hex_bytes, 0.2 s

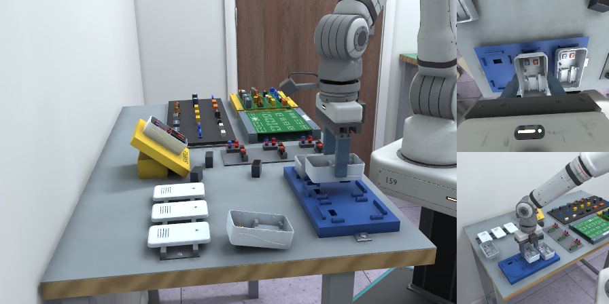R 182 308 767, 0 100 1, -10 -1 99, 56. Camera 1200, -1 34 94, 100 3 0

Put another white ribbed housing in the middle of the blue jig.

7ED8028A080080080084A
